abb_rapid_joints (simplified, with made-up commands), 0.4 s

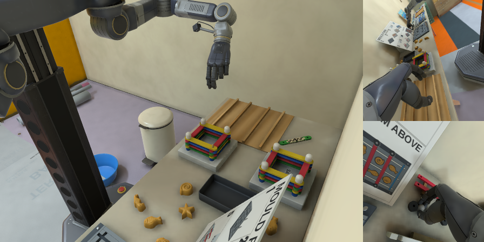R joints 71 63 -59 35 69 -51 -32, 503 -669 796, 0 0 -100, 96 -29 0, 12, tips 15 31 124, 24 59 126, 6 57 126, -10 40 66, -22 39 59. L joints 77 89 -93 87 126 -78 -78, 420 321 941, 0 0 -100, -12 99 0, 53, tips 15 -13 124, 24 -81 126, 6 -80 125, -10 -41 66, -21 -39 59. Torso joints 544. Base. Camera 715 -511 1397, -39 72 -58, 90 43 -7
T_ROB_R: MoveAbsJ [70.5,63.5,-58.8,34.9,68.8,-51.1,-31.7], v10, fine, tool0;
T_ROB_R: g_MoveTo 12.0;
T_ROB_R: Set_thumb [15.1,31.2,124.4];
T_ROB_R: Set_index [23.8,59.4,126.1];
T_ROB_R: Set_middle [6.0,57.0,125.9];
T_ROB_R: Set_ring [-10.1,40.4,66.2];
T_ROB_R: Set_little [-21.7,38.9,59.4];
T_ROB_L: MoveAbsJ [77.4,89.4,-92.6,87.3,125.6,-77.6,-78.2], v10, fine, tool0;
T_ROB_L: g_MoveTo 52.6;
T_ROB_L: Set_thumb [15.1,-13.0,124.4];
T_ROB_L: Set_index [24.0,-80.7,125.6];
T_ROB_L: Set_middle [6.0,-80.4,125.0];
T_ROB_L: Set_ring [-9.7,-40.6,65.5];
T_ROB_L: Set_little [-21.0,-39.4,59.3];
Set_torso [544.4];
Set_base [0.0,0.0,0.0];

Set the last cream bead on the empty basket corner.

T_ROB_R: MoveAbsJ [72.6,64.5,-59.1,40.1,67.1,-54.4,-27.8], v80, fine, tool0;
T_ROB_R: g_MoveTo 0.0;
T_ROB_R: Set_thumb [15.1,36.2,124.4];
T_ROB_R: Set_index [23.4,55.0,125.5];
T_ROB_R: Set_middle [5.9,57.3,124.7];
T_ROB_R: Set_ring [-10.1,40.4,64.1];
T_ROB_R: Set_little [-21.5,38.9,59.3];
T_ROB_L: Set_thumb [15.2,-13.1,124.4];
T_ROB_L: Set_index [23.9,-80.8,125.6];
T_ROB_L: Set_little [-21.6,-39.4,59.4];
Set_base [0.1,0.0,0.0];
